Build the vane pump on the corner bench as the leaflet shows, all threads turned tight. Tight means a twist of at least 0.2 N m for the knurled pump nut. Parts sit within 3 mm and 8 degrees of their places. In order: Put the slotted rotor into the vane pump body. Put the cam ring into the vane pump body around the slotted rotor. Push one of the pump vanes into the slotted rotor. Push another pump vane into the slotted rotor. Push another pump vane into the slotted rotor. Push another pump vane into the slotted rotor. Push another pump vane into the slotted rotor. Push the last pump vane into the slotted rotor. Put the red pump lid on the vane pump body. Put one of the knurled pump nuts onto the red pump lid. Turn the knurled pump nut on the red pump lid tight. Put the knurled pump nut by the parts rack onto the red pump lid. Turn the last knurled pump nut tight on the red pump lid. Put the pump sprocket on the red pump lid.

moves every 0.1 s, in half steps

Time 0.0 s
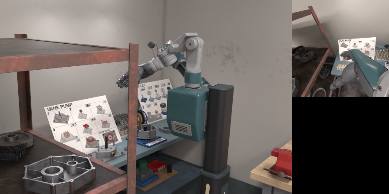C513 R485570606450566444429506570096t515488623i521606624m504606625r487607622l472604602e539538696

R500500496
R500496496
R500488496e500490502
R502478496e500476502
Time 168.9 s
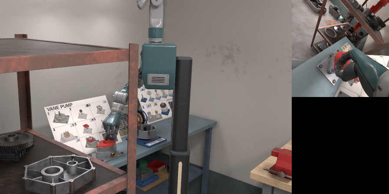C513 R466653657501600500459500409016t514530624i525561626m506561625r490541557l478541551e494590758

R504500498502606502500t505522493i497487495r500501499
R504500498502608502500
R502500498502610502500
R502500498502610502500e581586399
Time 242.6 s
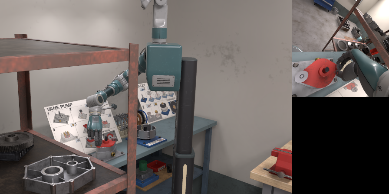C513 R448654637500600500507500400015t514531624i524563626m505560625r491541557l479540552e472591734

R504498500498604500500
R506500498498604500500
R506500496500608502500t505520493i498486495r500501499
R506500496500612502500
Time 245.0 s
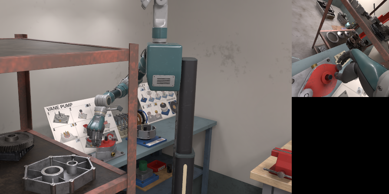C513 R448654637500600501479501402033t515523624i524570625m506571626r490540564l478540557e482596736

R500498496500398498500t500505499m500498499
R502498494500394498500t500502500m500498500
R504500494500390498500t501507499i500496499m500496499
R504500494500388500500t500498500i500501500m500500501
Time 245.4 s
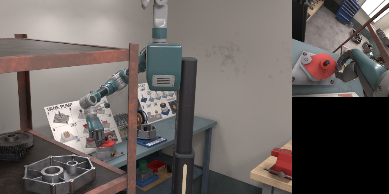C513 R448654637500600500560500420024t515528624i524567625m506567625r490540566l479539559e466590728

R504498494502386500500t500498500i500501500m501500500
R504498496502386498500
R504500496504388498500
R504500498504388500500t500503500i500497500m500496500
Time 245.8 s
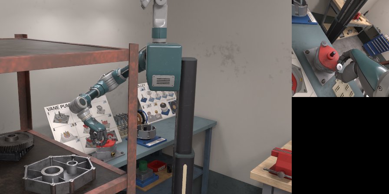C513 R448654636500600499599500488028t515525624i524569625m507568625r490540566l479539559e453588711

R504500498502388500500m499495500e455478414
R504500498502400500500t500504500i500496500
R504498498502440500500t500503500i500496500m500495500
Rt500503500m500495500
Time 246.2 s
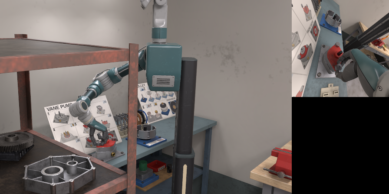C513 R449654636500600499590500543020t515528624i524565625m506562625r490540566l479539559e446584698

Rt500498500i500501500m500495500
Rt500505499i500499500m500498499
Rt501513496i499495498m500495497r500500498l500501498
Rt501515496i499494498r500500497l501500497
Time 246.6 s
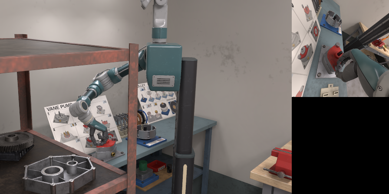C513 R449654636500600500590500543018t515529624i524563625m506561625r490540565l479539558e446584698

R500500498500532502500t501509498i499497499m500497498l501500497
R500500498500576502500t501510498i499496499m500495498r500500497l501500497
R502500498500604500500t501512497i499494499m499493497r500500497
R502500498498610500500t502513496i499493498l500500498e541516582
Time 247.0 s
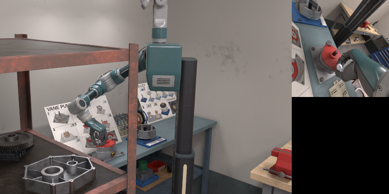C513 R448654636500600500600500500018t515530624i524564625m506562625r491540561l479539555e451587706

R500498498498612500500t502516495i499492498m499492496r500500497l500500498
R500498498498612500500t502518494m500491496l500500498
R500500500498612500500t502519494i499491497r500501497l500501498
R502498500498610502500
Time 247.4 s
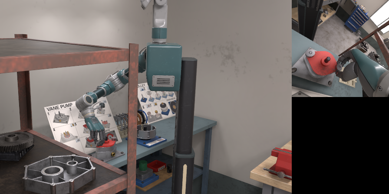C513 R448654636500600500561500421017t515531624i524563625m506562625r491540558l479540552e462590724

R502498500500608502500t502518494r499501498l500501499
R502498500498606502500r499501499l500501499
R502498498498606502500e586536539
R504498498498606502500
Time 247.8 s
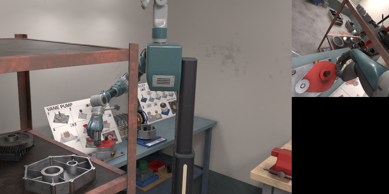C513 R448654637500600500488500401016t515531624i524563625m506562625r490541557l478541551e477594735

R504500498498606502500t503518494m499490496r500502499l500501499
R504500496500608502500e600574475
R504498496500610502500
R504498496500612502500
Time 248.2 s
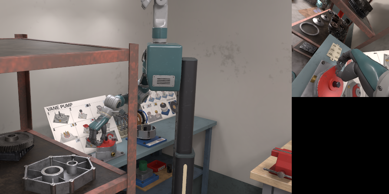C513 R448654637500600500422500438016t515531624i524563625m505561625r490543556l478542551e497608731

R504500496500612502500
R502498496500612502500
R502498496502612502500e563558369
R502498496502612502500
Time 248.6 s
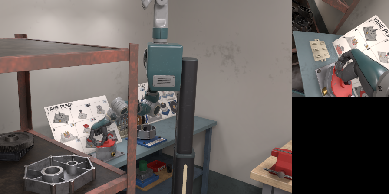C513 R448654638500600499401500514016t515531624i524563625m505560625r490543556l478542551e514623708

R500498496500600502500
R500498496500580500500e517516396
R500498496502540500500t502510498i499495499m500496499
R500498496502490500500t501500500i500501500m500499500
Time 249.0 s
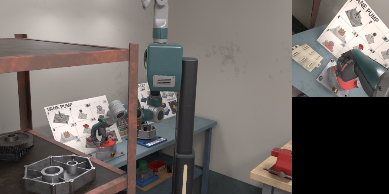C513 R448654637500600500416500555017t515530624i524563625m505561625r490543556l478542551e519627688

R500498496502444500500t500499500m500501500
R500498496502412498500t500499500i500502500m500502500e471480610
R500500498502394498500t499499500i500502500
R502500498502388500500t499498500i500503500m500502500
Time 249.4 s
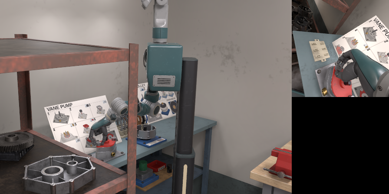C513 R448654637500600500400500494022t515528624i525565625m505563625r490543556l478542550e514623707

R502500498500388500500t500495499i500504500m500507499r500499504l500499503e429438629
R502500496500388498500t500494500m501507500
R500500498500388498500t500497500i499503500r500498507l501498506
R500498498500390498500r500500504l500499503
